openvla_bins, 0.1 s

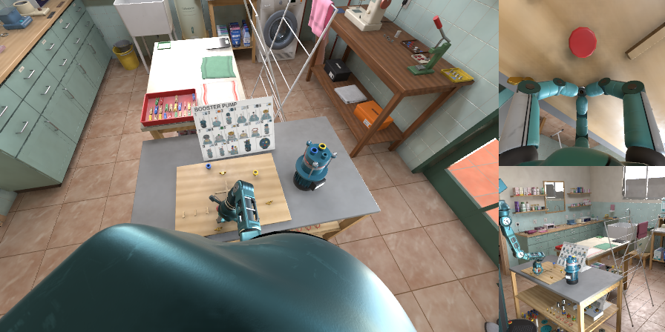R -85 245 901, 0 54 84, 88 -40 26, 14, tips 0 -16 136, 13 8 136, -13 8 136. Base. Head 34 57. Camera 900, 0 -54 -84

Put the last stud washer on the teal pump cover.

129 124 124 128 129 130 0 128 128 128 128 128 128 128 128 128 128 128 128 128 128
